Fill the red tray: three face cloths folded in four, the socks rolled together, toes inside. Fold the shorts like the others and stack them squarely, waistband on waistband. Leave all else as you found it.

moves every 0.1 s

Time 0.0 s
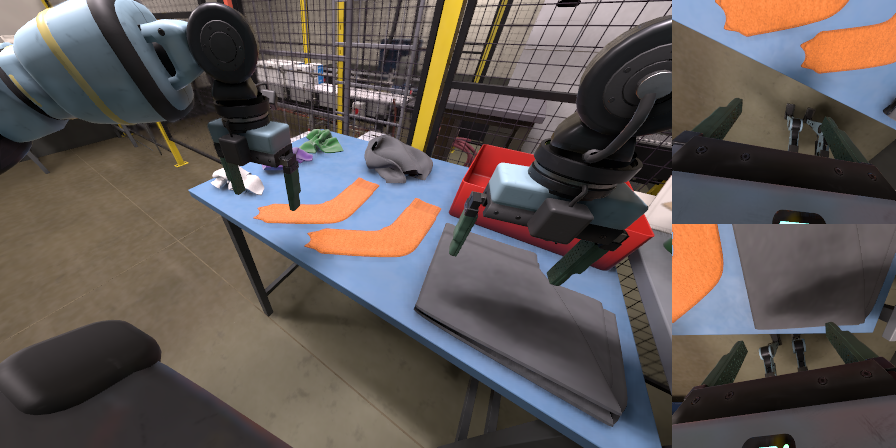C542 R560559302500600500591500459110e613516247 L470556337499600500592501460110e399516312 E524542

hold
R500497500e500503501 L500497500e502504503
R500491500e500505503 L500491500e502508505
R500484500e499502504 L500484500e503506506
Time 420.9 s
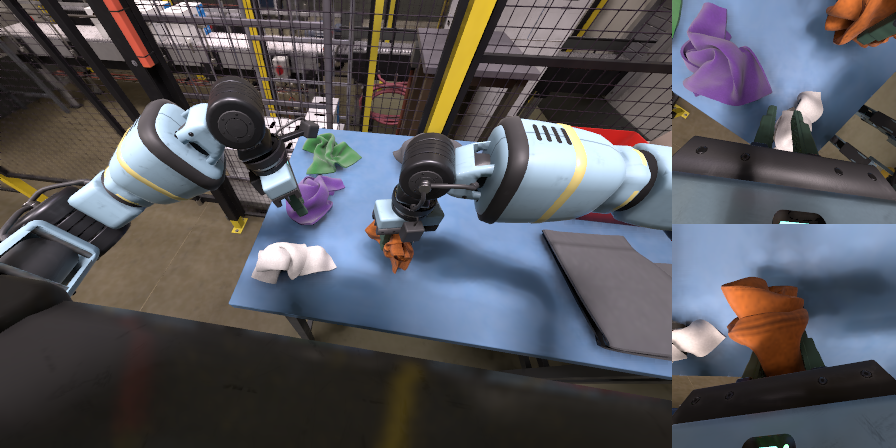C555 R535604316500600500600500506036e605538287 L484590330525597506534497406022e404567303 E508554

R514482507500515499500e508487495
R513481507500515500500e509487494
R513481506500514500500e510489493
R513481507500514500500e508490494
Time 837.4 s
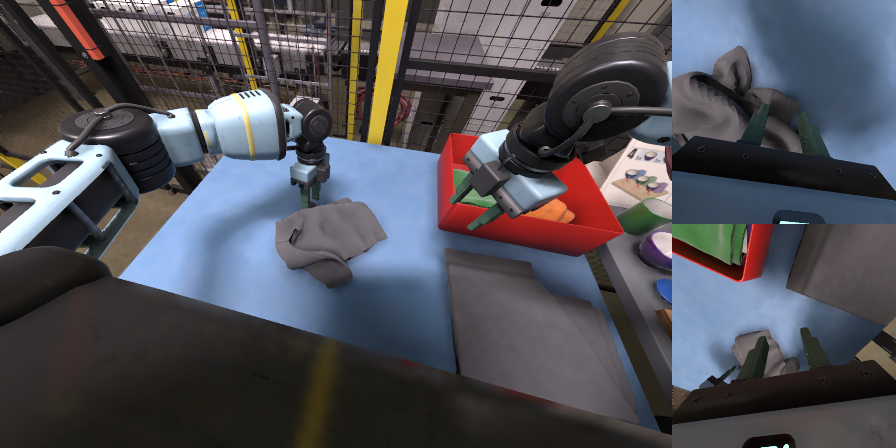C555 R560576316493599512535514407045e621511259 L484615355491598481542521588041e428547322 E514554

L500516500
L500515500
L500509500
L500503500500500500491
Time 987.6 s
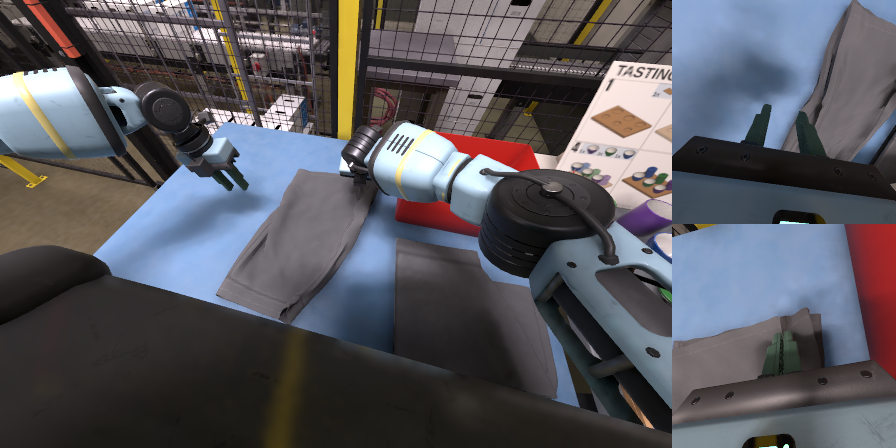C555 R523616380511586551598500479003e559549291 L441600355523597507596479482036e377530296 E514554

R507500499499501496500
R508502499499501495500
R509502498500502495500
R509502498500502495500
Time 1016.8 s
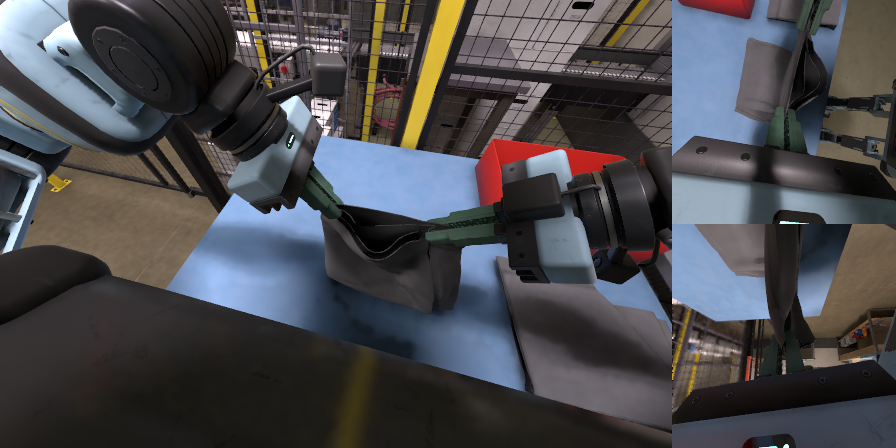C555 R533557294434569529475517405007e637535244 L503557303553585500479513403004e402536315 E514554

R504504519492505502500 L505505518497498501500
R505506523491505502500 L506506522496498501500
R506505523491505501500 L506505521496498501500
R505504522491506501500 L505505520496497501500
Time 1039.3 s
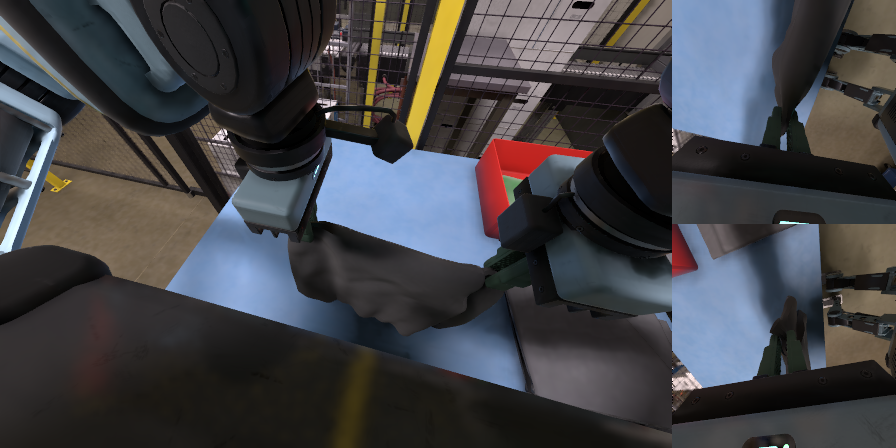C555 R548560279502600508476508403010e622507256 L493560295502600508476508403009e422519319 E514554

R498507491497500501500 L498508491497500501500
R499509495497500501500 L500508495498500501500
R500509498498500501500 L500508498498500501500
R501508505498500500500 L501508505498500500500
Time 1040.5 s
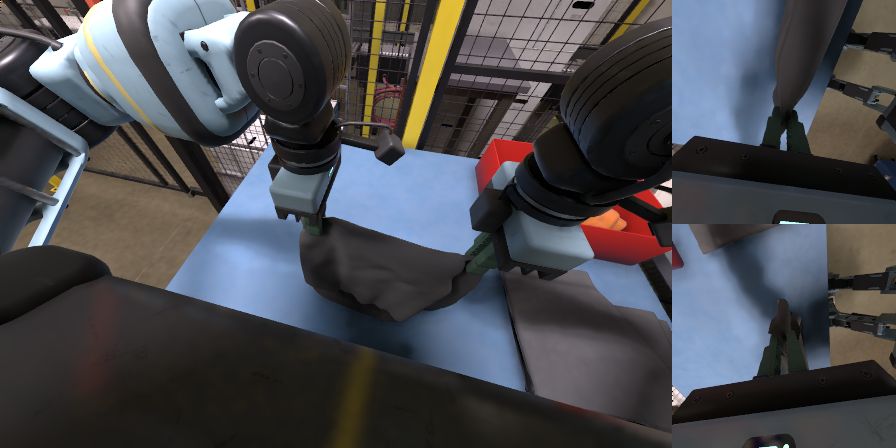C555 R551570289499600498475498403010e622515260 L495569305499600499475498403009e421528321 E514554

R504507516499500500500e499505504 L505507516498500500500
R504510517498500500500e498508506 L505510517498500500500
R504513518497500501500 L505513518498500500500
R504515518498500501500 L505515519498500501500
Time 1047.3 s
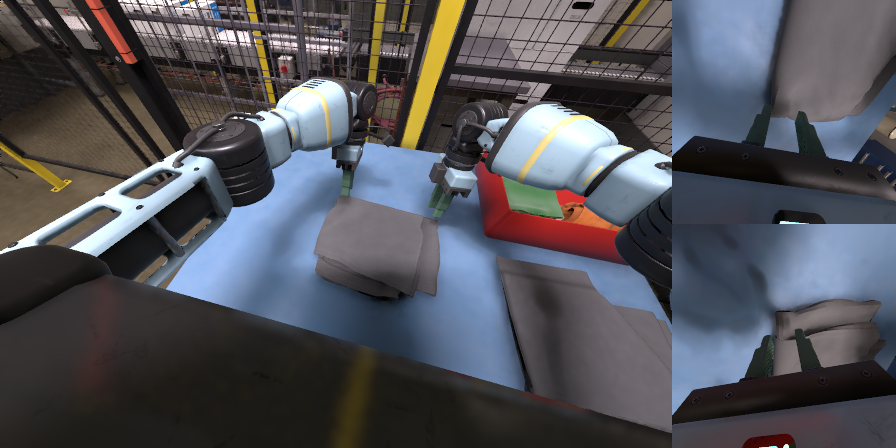C555 R566610344490597478494478403031e596544284 L509609361492595468477467408035e467549317 E514554

hold
hold
R499499498502493501500 L499498500
R498498496505487502500 L499496501501500499503
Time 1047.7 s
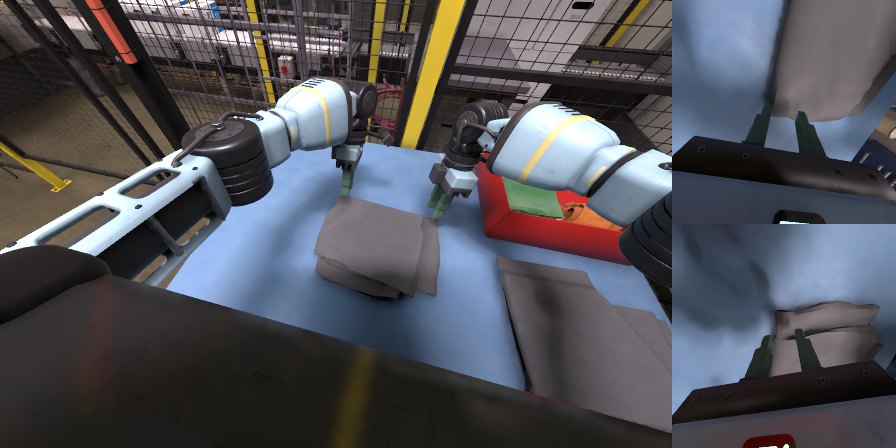C555 R566610344490597480501480402031e597544283 L509608361493595469477468408035e467549317 E514554

R498497495506485502500 L499496501502500498500
R497497494506484502500 L499496500501500498500
R497497495507484502500e514494493 L499496500501500498500
R498497495506484503500e513494493 L499496501501499498500e490495504
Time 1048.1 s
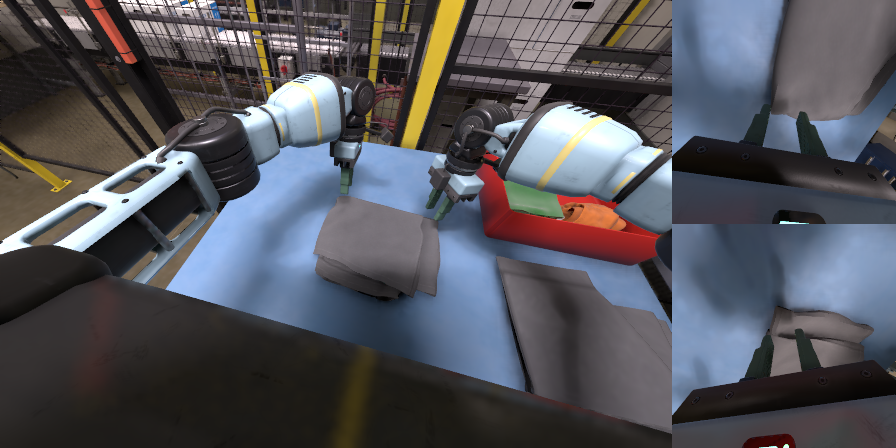C555 R565608341491599488526490404031e603541280 L508606361495596471476471408038e461548319 E514554

R498497495506484503500 L498496501
R497497496506484503500 L499495501501500498504
R498498495506484502500 L499497500501500498500
R498497495506484502500 L499496501501500498505
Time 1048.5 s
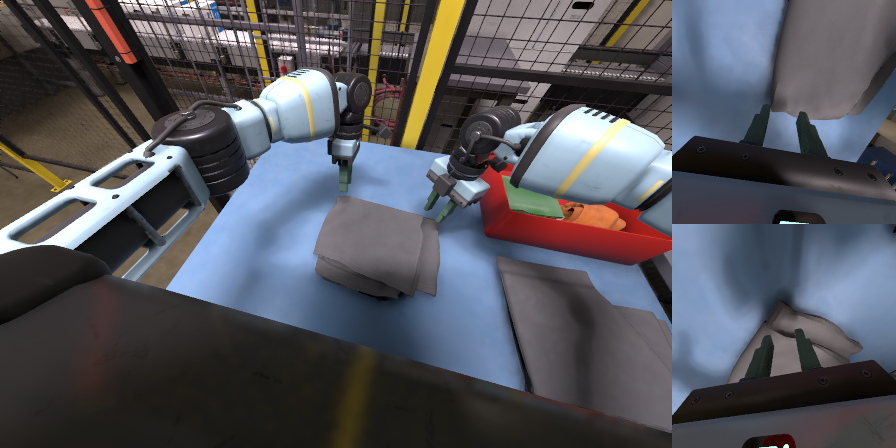C555 R564607339490599494549500413031e608540277 L508604362498596472476472407038e457547320 E514554

R498497495506484502500 L499496501501500498500
R497497495506484503500 L499496500501499498507
R497497495506484503500 L499496500
R498497495506485502500 L498496501501500499500
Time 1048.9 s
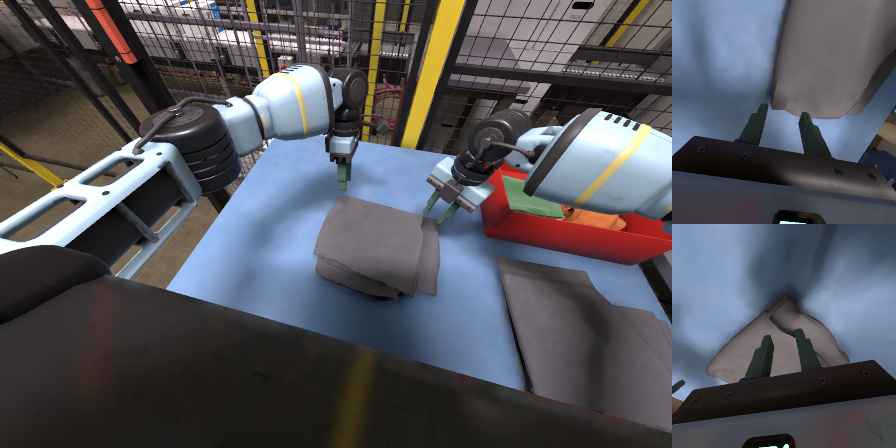C555 R563605337487599501569510428031e613540274 L507603362501596473476474406045e454546321 E514554

R498498495506485502500 L499497501501500498500
R498497495506484503500 L499497501501500498503
R497497495506484503500 L499496501501500498500
R498497495506484502500 L499495501501500498500
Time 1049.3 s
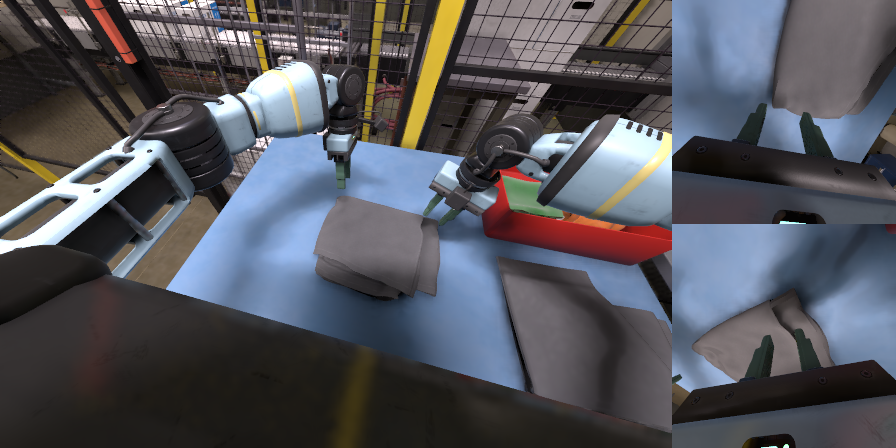C555 R561604335482598507583519448031e617541270 L507601362503597475475477406048e451546322 E514554

R498497495506484502500 L499496500
R498497496506484503500 L499496500501499498503
R497497496506484503500e508499492 L499496501
R497498495506486502500 L498497501501500498500
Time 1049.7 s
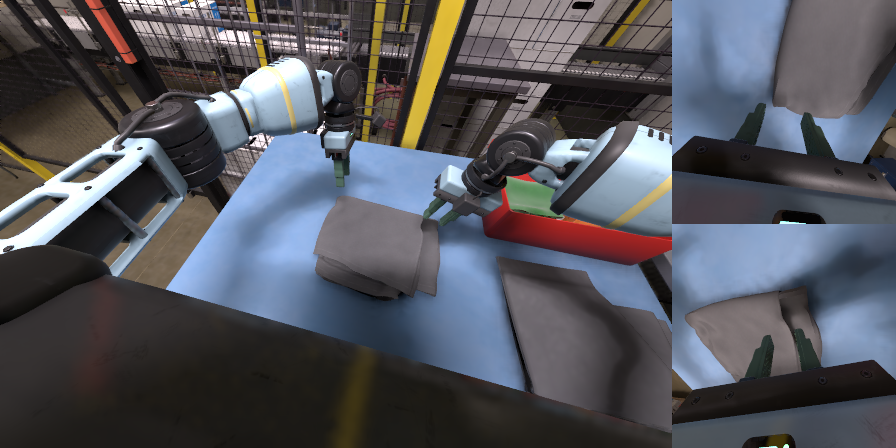C555 R560603333476597511592526472031e620541267 L506599363506597476475479406051e448545322 E514554

R498499497504491501500
R500499499
hold
hold
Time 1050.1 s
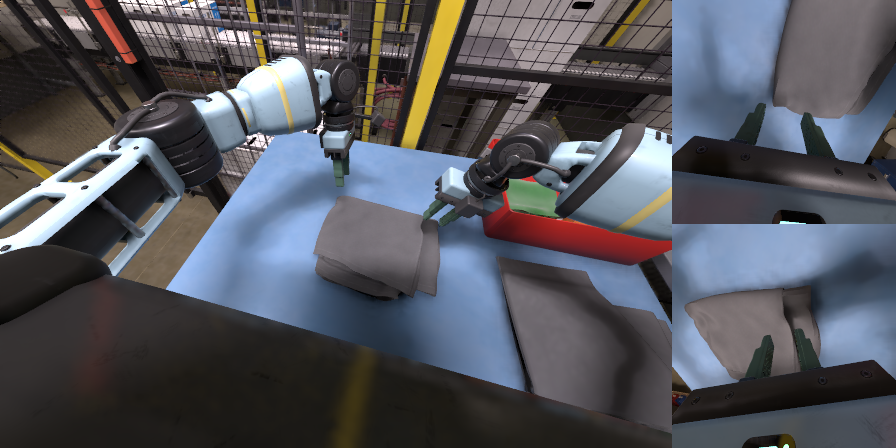C555 R560603332475596512594527477031e621541266 L506599363507597477475479406051e447545322 E514554

R496508502498500499503
R493516504496500497500
R492519505495500495500
R492517504496500495500
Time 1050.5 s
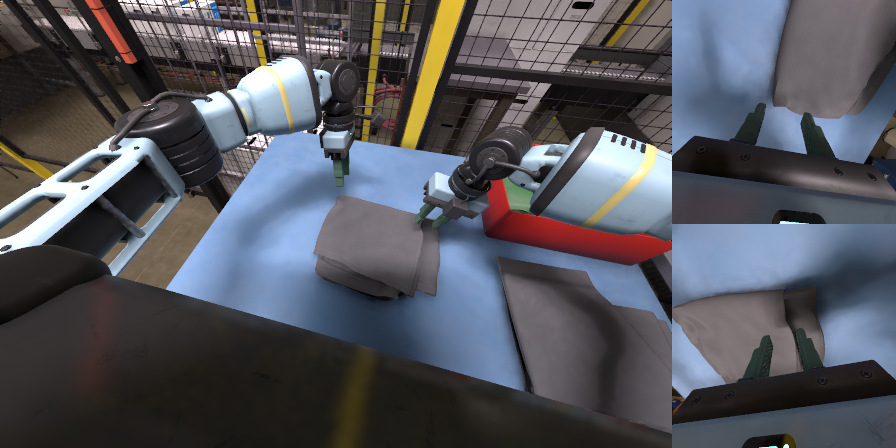C555 R557609334480598506595521476034e617543270 L506599363507597477475479406051e447545322 E514554

R495514502498500497500 L500499500
R498511501
R500510500500500499500
R499510500
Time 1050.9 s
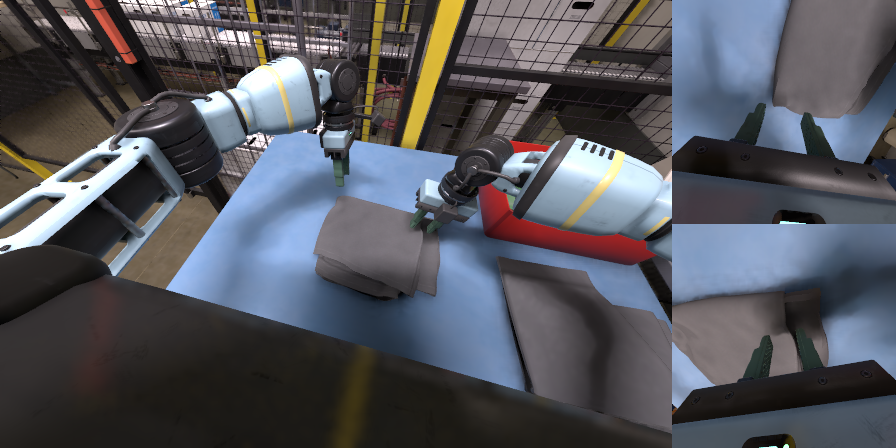C555 R556614334483598505595518476034e614546273 L506599363507597477475479406051e447545322 E514554

R499509501
R499508501500500499500
R500505500
hold
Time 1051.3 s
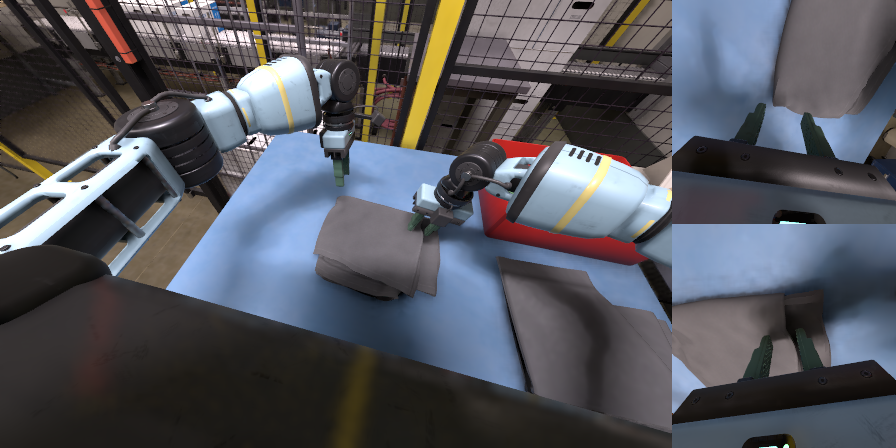C555 R556617334483599505596517476034e613547273 L506599363507597477475479406051e447545322 E514554

hold
hold
R500502500499500497500
R500503500498500494500
R499503500498500492500
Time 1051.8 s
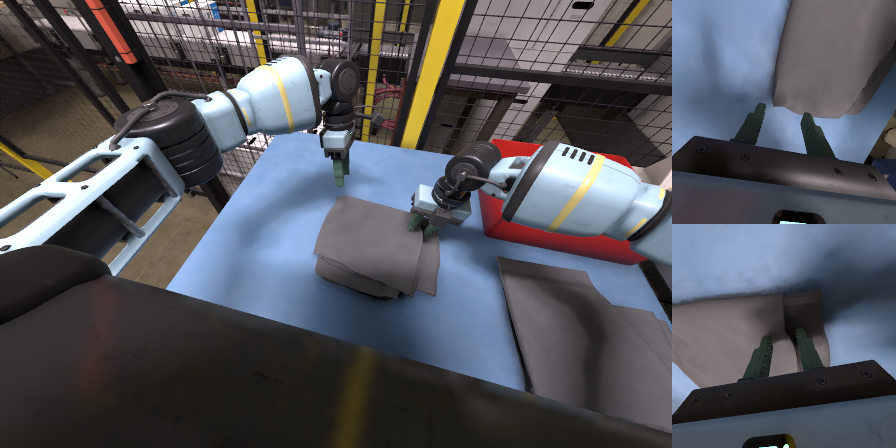C555 R556618334488599503596513476034e611547275 L506599363507597477475479406051e447545322 E514554

R499503500498500492500
hold
R500501500500500499490
R500500500500500501490
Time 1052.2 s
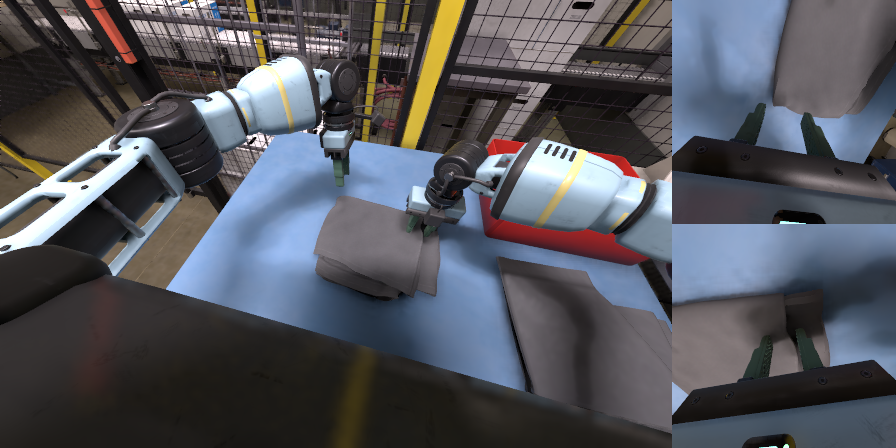C555 R556619334495600502597505476030e608546277 L506599363507597477475479406051e447545322 E514554

R500500500500500502490
R501500500501500503500
R501500500501500504490
R501500500501500503490
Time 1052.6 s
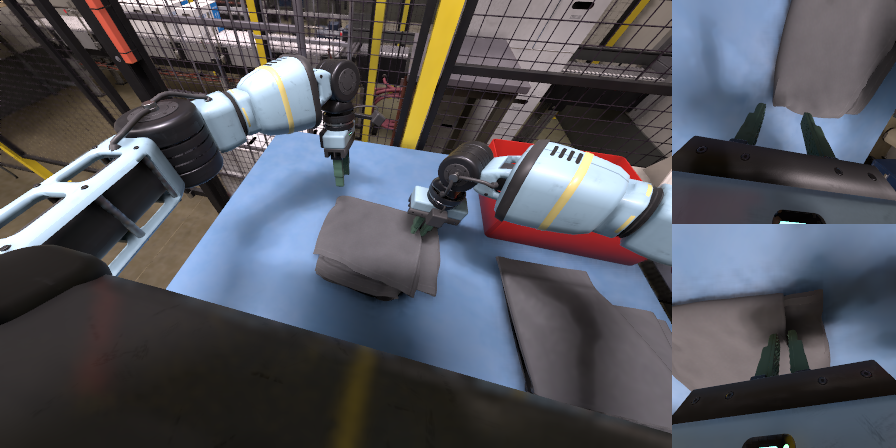C555 R556619334491600502597510476010e610547275 L506599363507597477475479406051e447545322 E514554

R500500500501500503497
R500500500501500503500
R501500500501500503495
R501500500501500503500
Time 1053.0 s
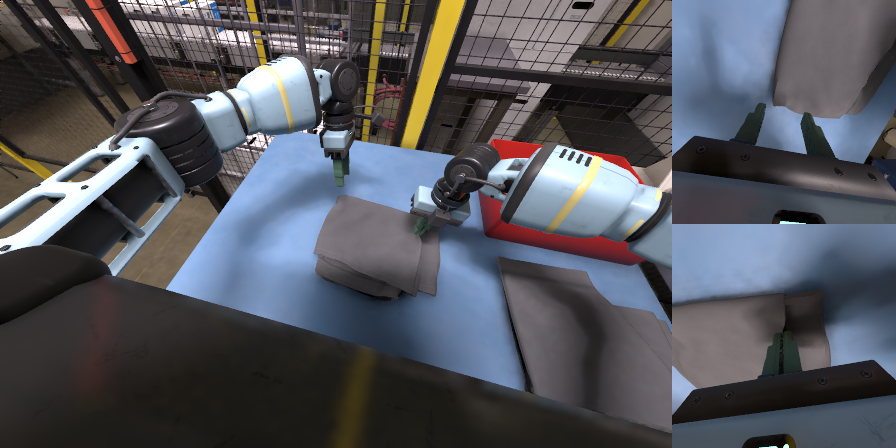C555 R556618334486599504596514476002e612547274 L506599363507597477475479406051e447545322 E514554

R500500500500500503500
R500500500500500502500
hold
R501497499501500504500
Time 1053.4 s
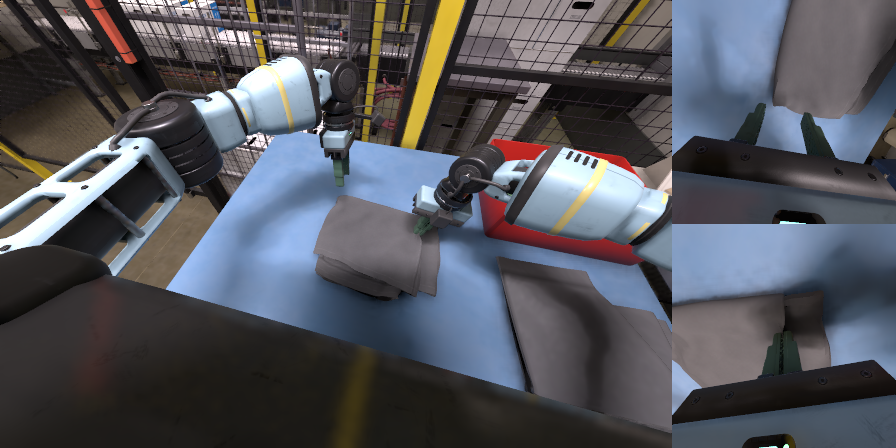C555 R556618334483598504596517476002e613548273 L506599363507597477475479406051e447545322 E514554

R503495499502500508500
R504494499502500509500
R503494499502500508500
R502497500501500505500
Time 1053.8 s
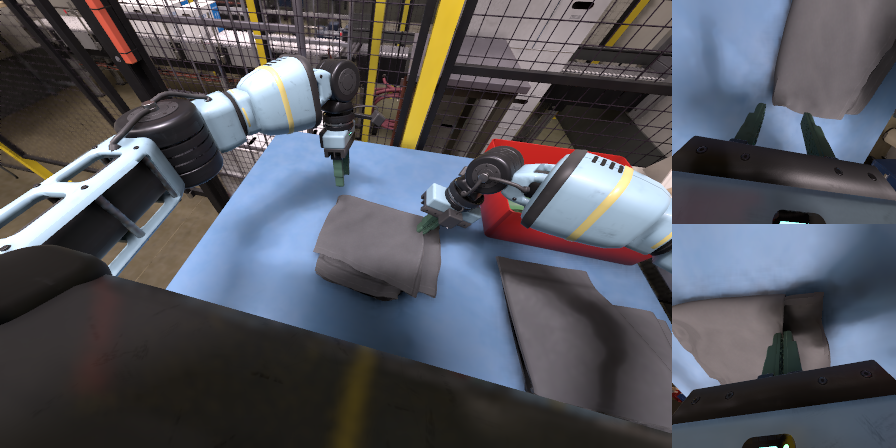C555 R557616334472596507593529477002e617549269 L506599363507597477475479406051e447545322 E514554

R501499500
hold
hold
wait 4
R503499499501500502500
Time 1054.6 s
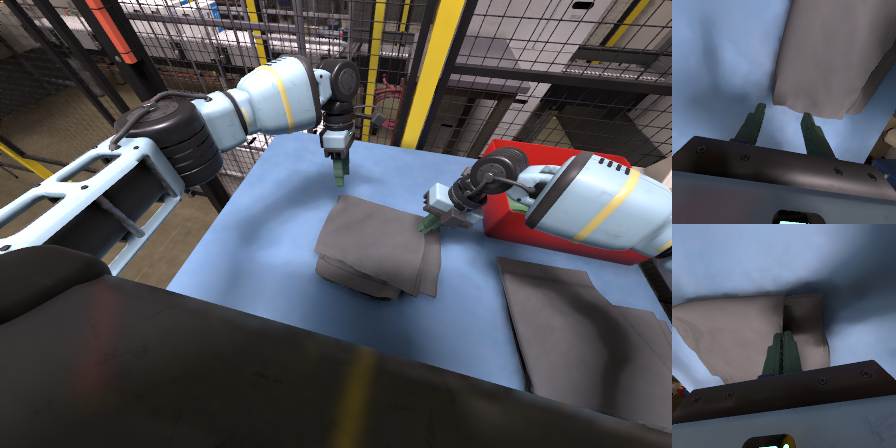C555 R558616334470595507592531477002e618550268 L506599363507597477475479406051e447545322 E514554

R506497499502500504500
R508497499501500505500
R507497499501500504500
R506497499501500504500
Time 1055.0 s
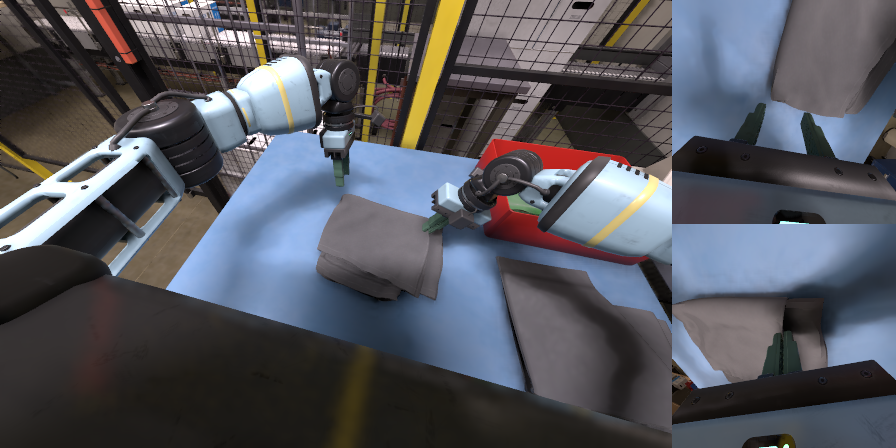C555 R560615333464593509590537478002e621551265 L506599363507597477475479406051e447545322 E514554

R506497499501501504500e507499493
Re504498496
R502499500500500501500
hold
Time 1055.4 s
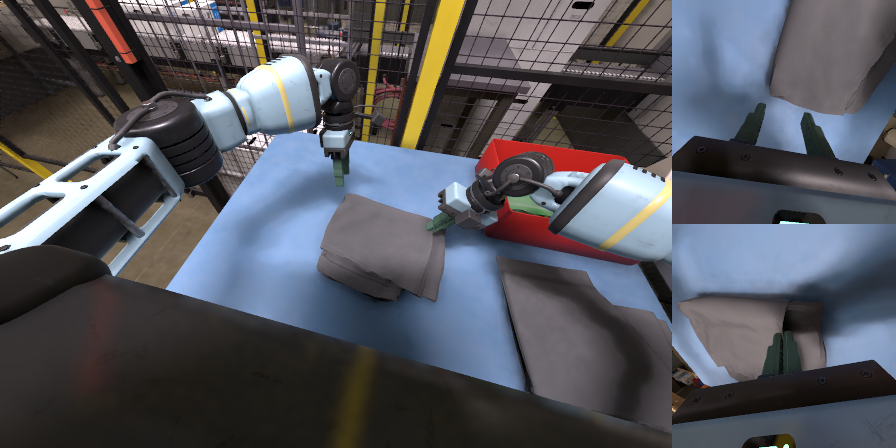C555 R562614333461591510589540478002e623550263 L506599363507597477475479406051e447545322 E514554

hold
hold
R501503500501500503500
R502507500502500506500
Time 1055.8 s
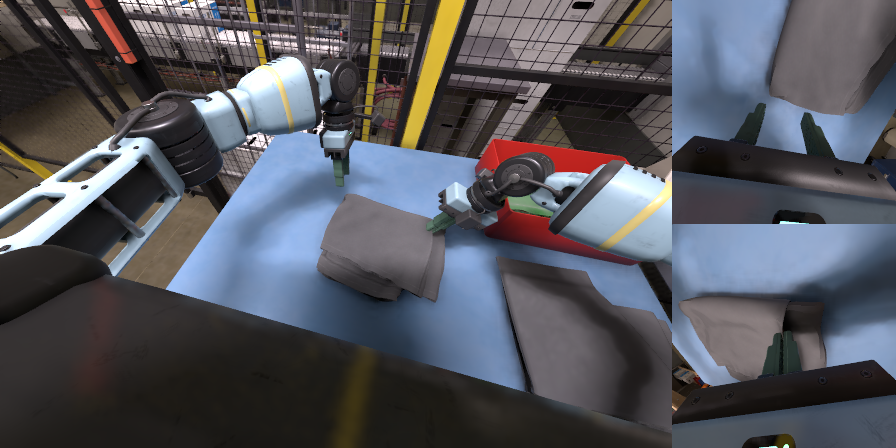C555 R562614333459591510588542478002e623551262 L506599363507597477475479406051e447545322 E514554

R503508500502500507500
R503506501502500506510
R502504500501500504508
hold
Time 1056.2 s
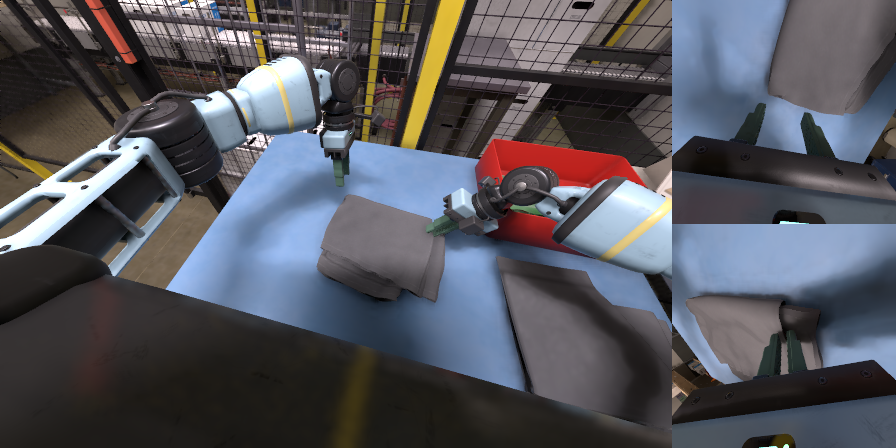C555 R563617333452587512584550479010e625555259 L506599363507597477475479406051e447545322 E514554

hold
R500499500500500500510
R501500500
R501500500
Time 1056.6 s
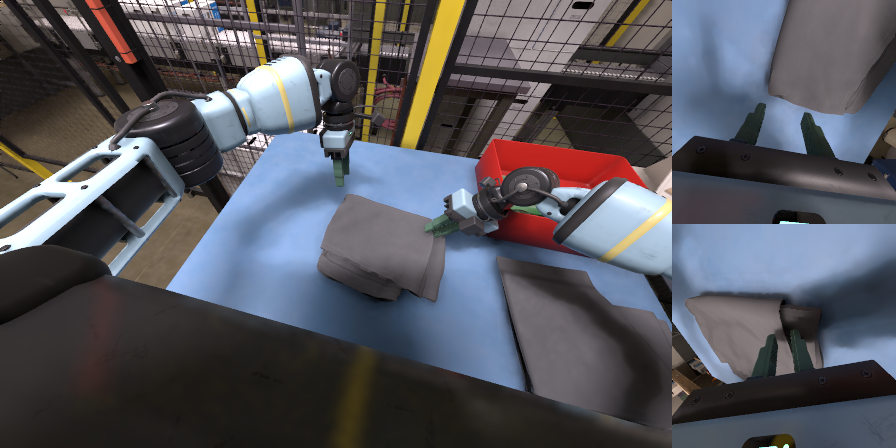C555 R563617333451586512584550479020e625555259 L506599363507597477475479406051e447545322 E514554

hold
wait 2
R501499500
R504493500497502498503
R507486499494505497504
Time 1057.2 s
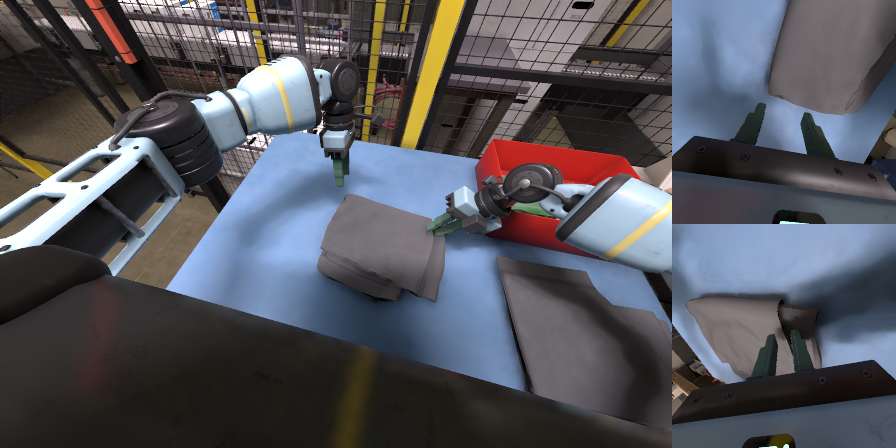C555 R565615333453588511584548476024e625554259 L506599363507597477475479406051e447545322 E514554

R509483499493506497500
R509485499493506497504
R504490501494510496500 L501501500
R500495503494514496504 L502501499500501501503
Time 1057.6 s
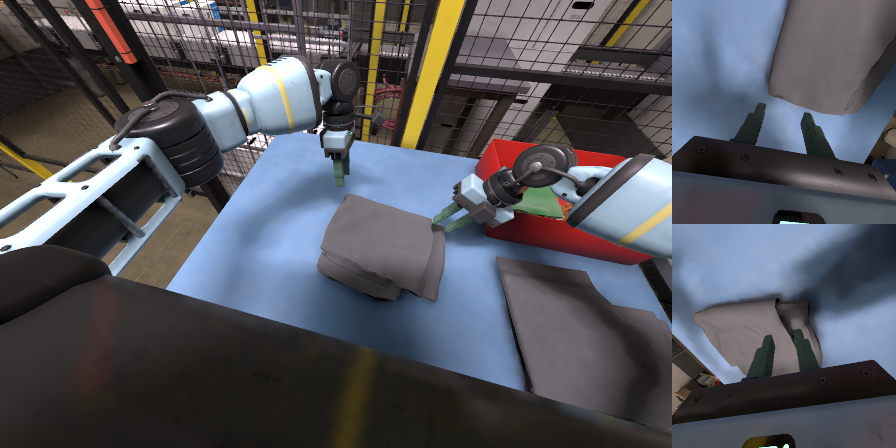C555 R567609333459591508582541460032e625549260 L506599363507597477474479406051e447545322 E514554

R498497503493516496500 L502501499501502501500
R498497503493516496504 L502501500
R498497502494516496500e495490508 L502501499501501500500
R498497502494516497504 L503501499501501501500
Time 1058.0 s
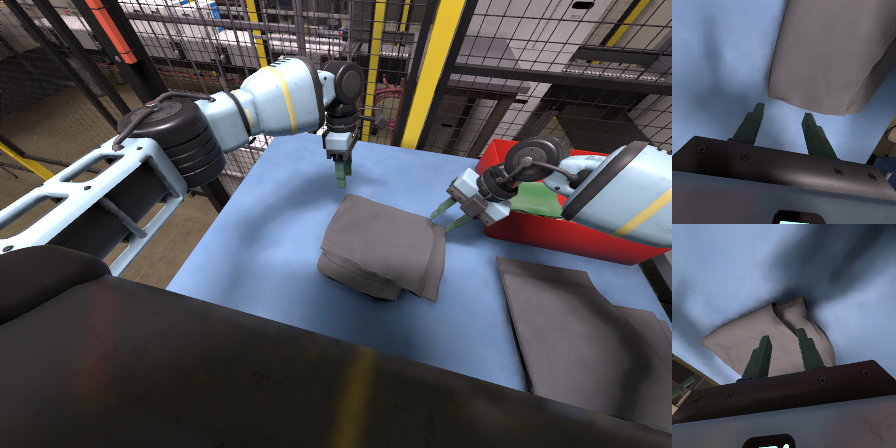C555 R567608334466594508571531437040e623546263 L507600362505597478473480406054e448545322 E514554

R497497503494516497500 L502501499501502501500
R498497503493517496504 L503501499500502501503
R498497503493517496500 L502501499500501500500
R498497503494516496504 L502501499501501500500
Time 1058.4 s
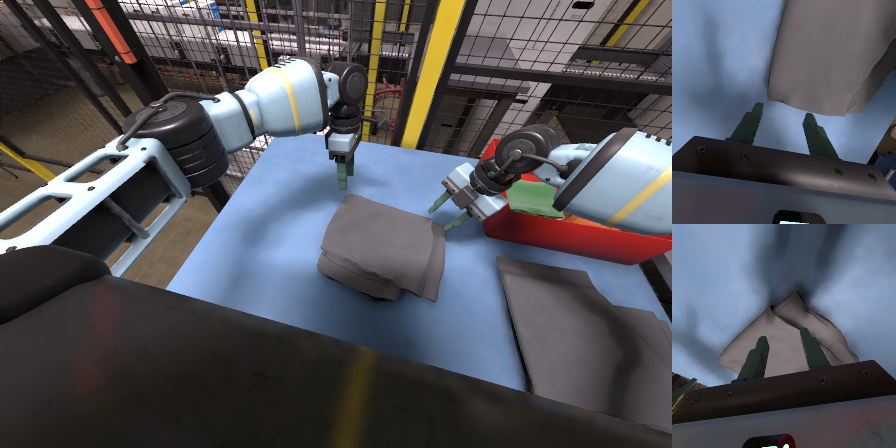C555 R566607336473596506554520418048e620543267 L508600362504598479471481406057e449545322 E514554

R498497502494516496500 L502501499501501501500
R498497502493516496504 L503501499501501501500
R498497503493516497500 L502500499501501500500
R497497503494516497504 L502501499501502500503
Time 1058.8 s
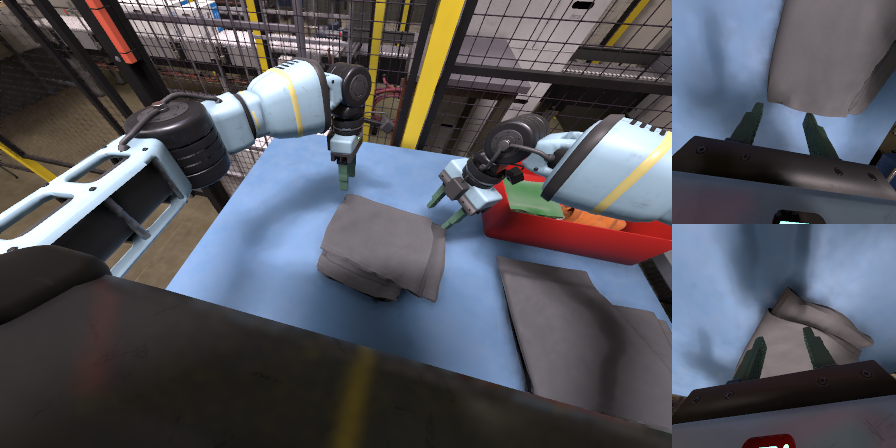C555 R565605337480598502532509406056e617540270 L509600361503598480469482407057e450545322 E514554

R498497502494516496500 L502501500
R498497502494516496504 L503501499500501501500
R498497503493517496500e489492508 L502501499501501501500
R498497503493517496504 L502501499501502501500
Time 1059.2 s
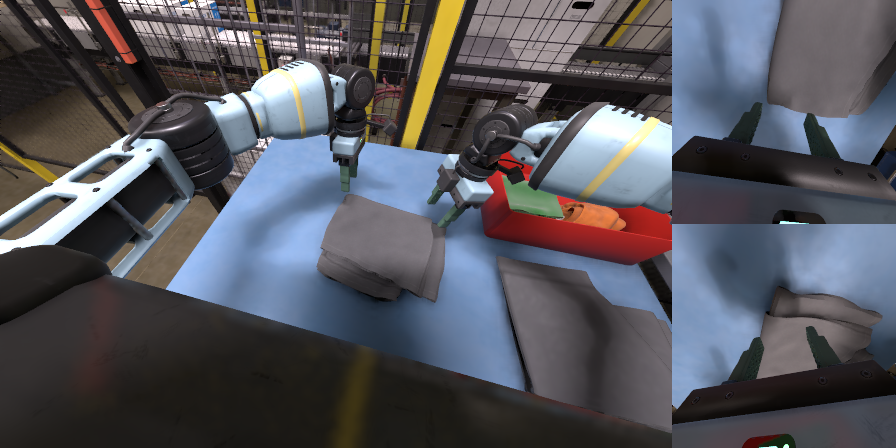C555 R564604338486599497507498400064e612538274 L510601361501598481467483407060e451545322 E514554

R498496503494516496500 L502501499
R498497502494516496504 L503501499500501500504
R498497503494516496500 L502501499501502500500
R498497503493516497504 L502501499501502501500
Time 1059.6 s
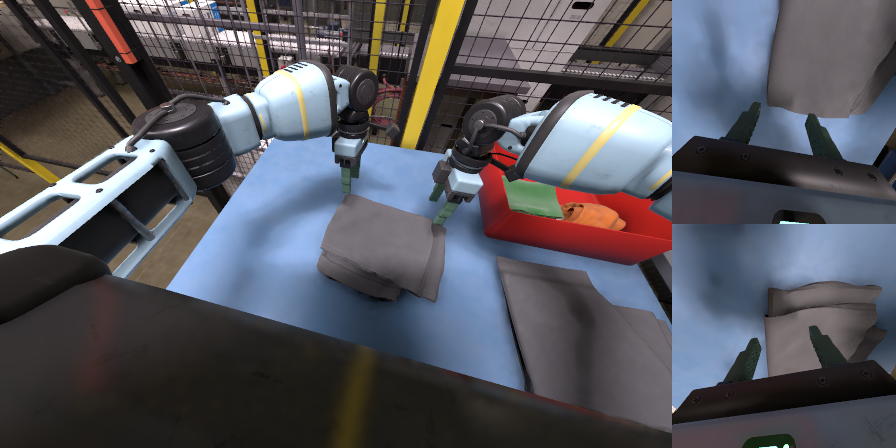C555 R563603339490599490482489402072e607537278 L511601361500598482465483408064e452545322 E514554

R497497502493516497500 L502501499501501501500
R498497502494515496500 L502501500501501501500
R499498502497509497500 L501500500
hold
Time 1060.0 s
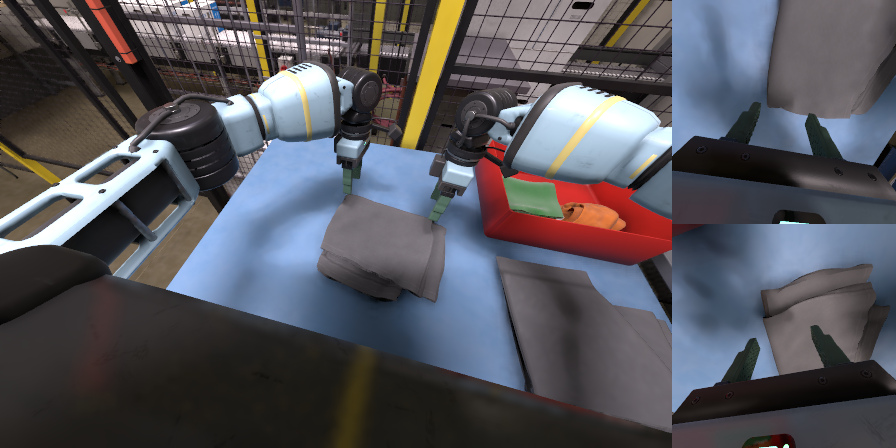C555 R562602340492599485465483408072e602536281 L512602360498599483464483408064e453545321 E514554

hold
hold
R500512500499500500500 L501512500498500502497
R500524500498500500497 L501524499497500504495
R500530500498500499500 L502529499497501505500
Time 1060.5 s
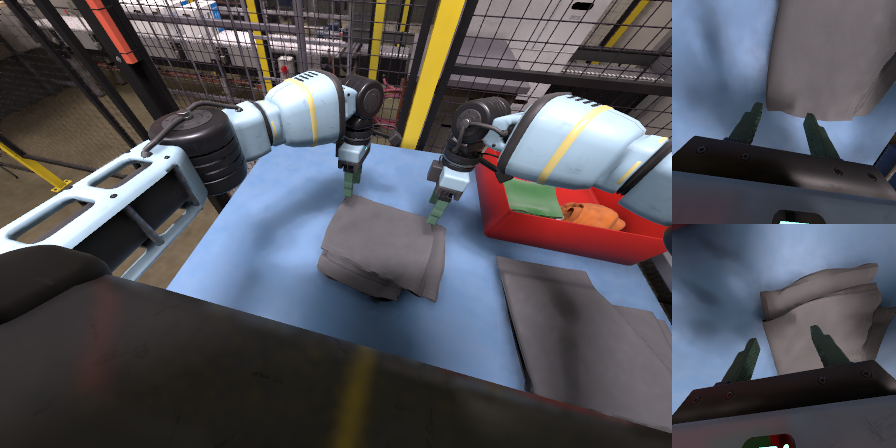C555 R562607340492598484465482408069e601539281 L512607360496598480465480409059e457548321 E514554

R499527501499500499500 L502526500497501504500
R499520501 L501520499498500503500
R500513500 L500514499
R500510500 L500511500
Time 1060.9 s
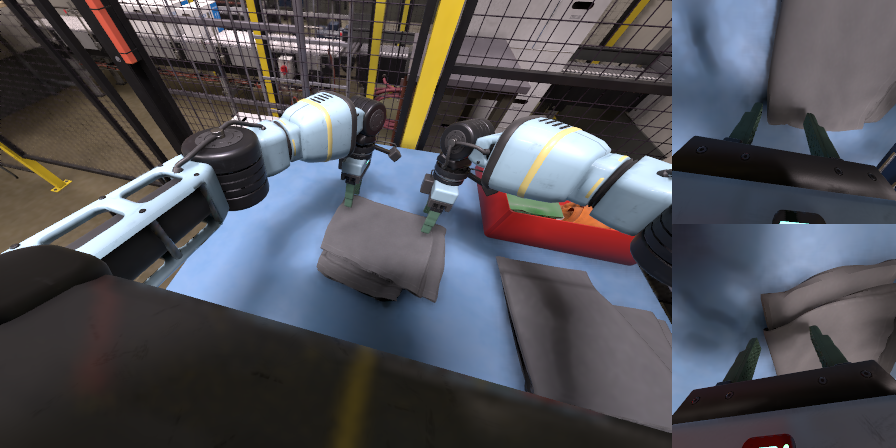C555 R562616340493598483464481408069e599544282 L513616360491597477465476410059e465552318 E514554

R500511500 L500511500
R500511500 L501511500
R500510500 L500509500
R500506500 L500506500
